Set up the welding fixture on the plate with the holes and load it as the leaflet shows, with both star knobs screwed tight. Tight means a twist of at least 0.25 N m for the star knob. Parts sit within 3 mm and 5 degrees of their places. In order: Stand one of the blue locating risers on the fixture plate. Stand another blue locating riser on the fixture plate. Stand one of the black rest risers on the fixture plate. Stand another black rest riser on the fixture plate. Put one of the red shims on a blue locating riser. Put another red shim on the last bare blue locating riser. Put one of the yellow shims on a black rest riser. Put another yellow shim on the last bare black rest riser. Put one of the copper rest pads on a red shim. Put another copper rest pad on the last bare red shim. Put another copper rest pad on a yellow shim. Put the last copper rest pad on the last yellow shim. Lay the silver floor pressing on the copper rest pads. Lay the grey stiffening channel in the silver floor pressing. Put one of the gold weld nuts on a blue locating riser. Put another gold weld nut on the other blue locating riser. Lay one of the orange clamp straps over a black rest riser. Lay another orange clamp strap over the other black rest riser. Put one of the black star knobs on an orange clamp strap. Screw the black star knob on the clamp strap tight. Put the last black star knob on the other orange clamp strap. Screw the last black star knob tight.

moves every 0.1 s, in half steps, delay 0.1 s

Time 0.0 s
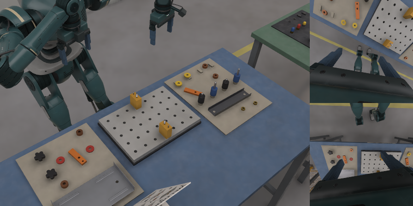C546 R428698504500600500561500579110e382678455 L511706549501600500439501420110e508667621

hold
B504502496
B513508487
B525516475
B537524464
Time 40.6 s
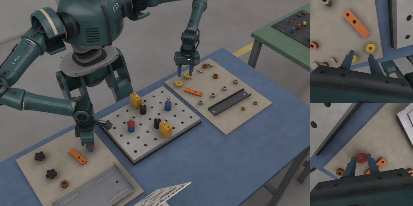C546 R439772452500600500514500401033e366701458 L541765555500600500401500486044e557692625

R568428541
R574434547
R578440549e580484481
R580444549e586480485
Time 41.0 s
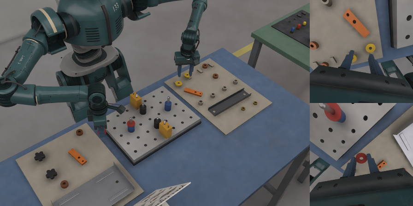C546 R453758461500600500514500401033e376699454 L541765555500600500401500486044e557692625

R579444551e588478489
R581448551e592482495
R585464553e598486501
R589480557
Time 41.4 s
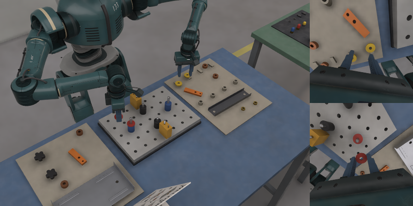C546 R469746471500600500514500401033e395695452 L541765555500600500401500486044e557692625

R591492559500500498500
R591494559
R591498557
R593500557
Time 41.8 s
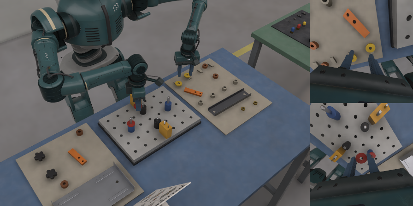C546 R486745482500600500514500401033e416693455 L541765555500600500401500486044e557692625

R593500559
R591500559
R589504557
R583510551
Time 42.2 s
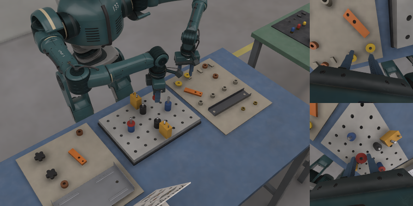C546 R507745496500600500514500401033e436693465 L541765555500600500401500486044e557692625

R560516537
R534518520
R514514506
hold
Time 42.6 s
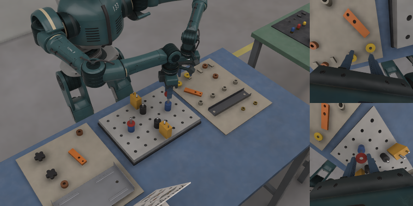C546 R518748503500600500514500401033e448694474 L541765555500600500401500486044e557692625

hold
hold
R500510500
R500520498
R500530498
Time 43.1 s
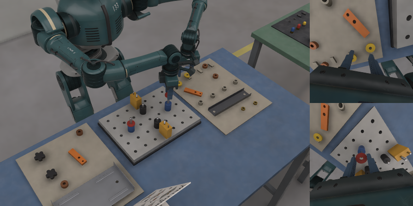C546 R519749503500600500514500401033e449695475 L541765555500600500401500486044e557692625

R500532498
R500534500
R500534502
R500530502
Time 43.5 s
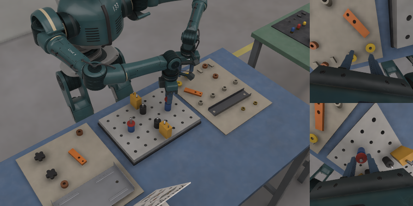C546 R519755502500600500514500401033e449698475 L541765555500600500401500486044e557692625

R500524500
R500514500
hold
hold
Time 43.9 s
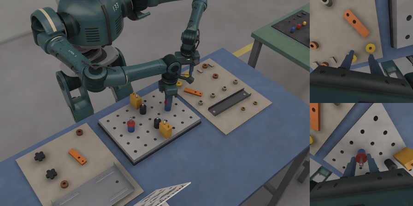C546 R519760502500600500514500401033e449701475 L541765555500600500401500486044e557692625

R500502500500500500514
R500502500500500500511
R500500500
hold
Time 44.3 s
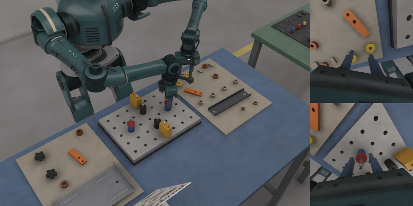C546 R519760502500600500514500401044e449701476 L541765555500600500401500486044e557692625

R498490498 L492502494
R496472498 L480506484
R476456492 L472510478500500498500
R446446481 L472512478
